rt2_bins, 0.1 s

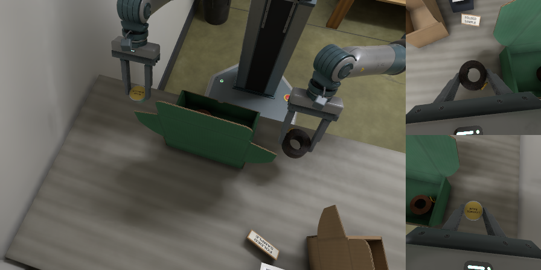R 464 -366 920, 45 1 -89, 3 -100 0, 56. L 486 146 915, 46 1 -89, 1 -100 0, 77. Base. Camera 845 -30 1686, -36 -11 -92, -29 96 0

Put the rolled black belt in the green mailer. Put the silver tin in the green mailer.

0 128 129 128 129 128 127 162 131 107 131 127 128 127 120 128 128 128
